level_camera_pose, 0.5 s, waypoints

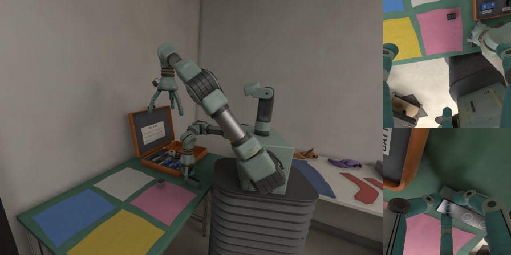R -6 581 933, 0 100 0, 82 0 -57, 25, tips 0 -18 145, 17 8 145, -22 11 146. L -104 157 806, 0 100 0, 16 0 99, 142, tips 0 82 147, 71 -41 147, -71 -41 147. Base. Camera 622, 1 28 96, 100 -4 0
R498645483500600500582500443025t500500500i500500500m500500500 L474539451500600500516500599142t500500500i500500500m500500500 B500500500

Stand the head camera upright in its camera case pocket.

R498641483500600500582500443010t500507497i485495493m516494493
